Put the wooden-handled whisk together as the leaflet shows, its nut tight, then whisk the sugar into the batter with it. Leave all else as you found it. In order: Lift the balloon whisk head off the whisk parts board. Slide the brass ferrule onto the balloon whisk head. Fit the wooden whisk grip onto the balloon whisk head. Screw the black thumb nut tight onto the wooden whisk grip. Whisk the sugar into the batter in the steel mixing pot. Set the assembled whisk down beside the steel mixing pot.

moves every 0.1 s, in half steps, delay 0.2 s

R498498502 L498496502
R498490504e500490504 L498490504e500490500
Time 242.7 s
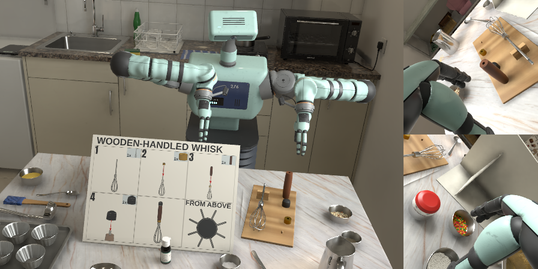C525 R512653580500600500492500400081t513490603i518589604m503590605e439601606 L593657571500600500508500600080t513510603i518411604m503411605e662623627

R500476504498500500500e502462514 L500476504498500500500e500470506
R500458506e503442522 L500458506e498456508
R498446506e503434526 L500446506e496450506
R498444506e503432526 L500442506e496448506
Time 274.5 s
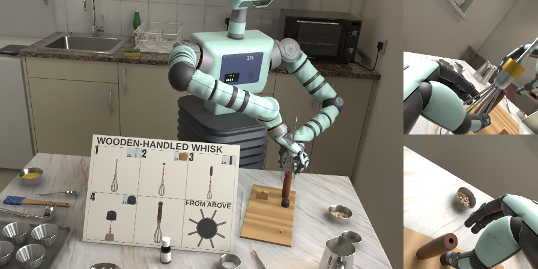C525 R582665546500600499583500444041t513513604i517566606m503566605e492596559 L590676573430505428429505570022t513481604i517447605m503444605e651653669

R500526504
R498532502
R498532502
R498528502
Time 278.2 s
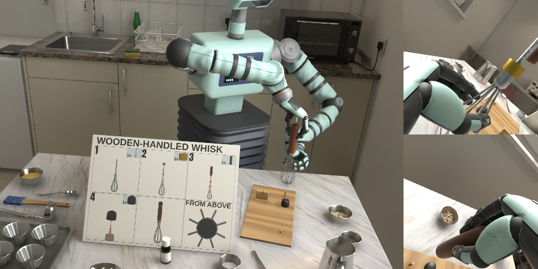C525 R583633550501600500582499443016t513522604i518550605m503552605e490578562 L590676573430505428429505570022t513481604i517447605m503444605e651653669

R509408538500508500500
R514438558500512500500
R520470575500514502500
R522492579500516502500
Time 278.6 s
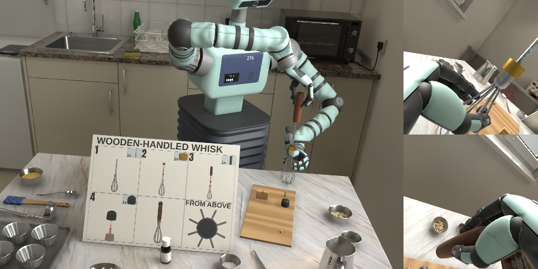C525 R585610556501600500579500439016t513522604i518550605m503552605e491565567 L590676573430505428429505570022t513481604i517447605m503444605e651653669

R518500563500514500500
R511502540500508500500
R503500520
hold
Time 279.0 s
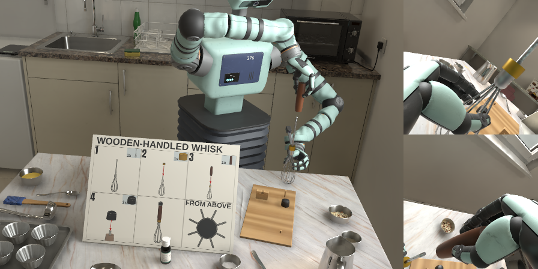C525 R589609571500600500572500431016t513522604i518550605m503552605e498559571 L590676573430505428429505570022t513481604i517447605m503444605e651653669

hold
hold
R498500504
R498504506
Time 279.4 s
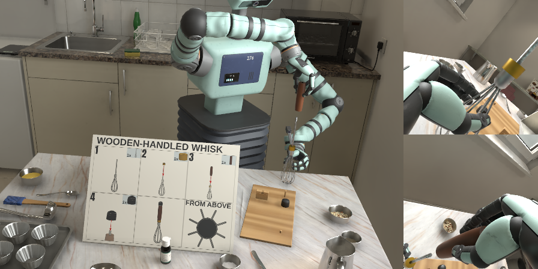C525 R590609572500600500572500430016t513522604i518550605m503552605e500558572 L590676573430505428429505570022t513481604i517447605m503444605e651653669

R498512508t500511497m500498499
R498516508
R496514508
R496512508
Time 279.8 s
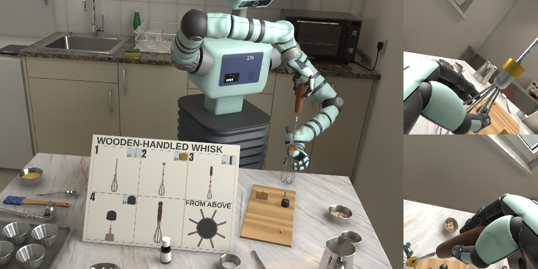C525 R590611573500600500572500430016t513522604i518550605m503552605e500559571 L590676573430505428429505570022t513481604i517447605m503444605e651653669

R498508506
R500506504
R498506502
R498508502 Li500507498m501506498
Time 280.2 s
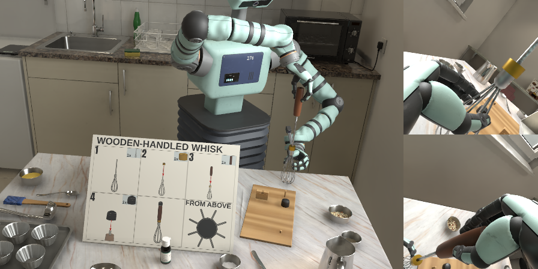C525 R589614574500600500572500430016t512523604i518550605m503553605e501560571 L590676573430505428429505570022t513481604i517447605m503444605e651653669

R498510502
R498510502
R498506502
R498502502
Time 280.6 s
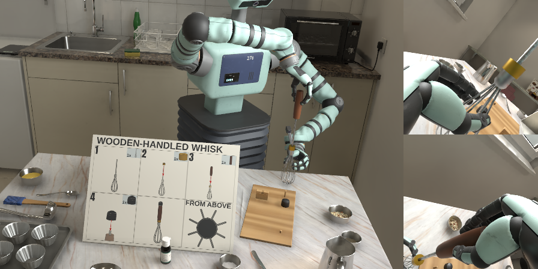C525 R589617574500600500572500431016t512523604i518550605m503553605e501561570 L590676573430505428429505570022t513481604i517447605m503444605e651653669

hold
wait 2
R498502500
R498512500
R498524500
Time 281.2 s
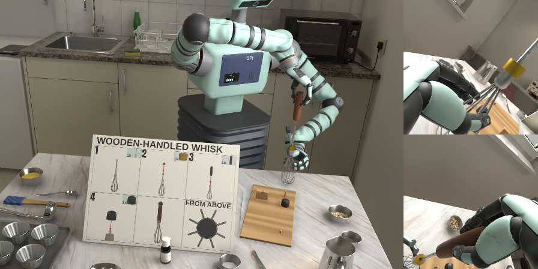C525 R589618574500600500572500431016t512523604i518550605m503553605e501561570 L590676573430505428429505570022t513481604i517447605m503444605e651653669

R498536500
R498544502
R498548502t502511497
R498548500
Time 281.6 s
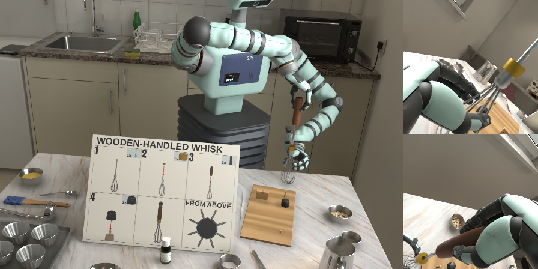C525 R589624574500600500572501430016t512523604i518550605m503553605e502564569 L590676573430505428429505570022t513481604i517447605m503444605e651653669

R498548500
R498544500
R498538500
R498526502
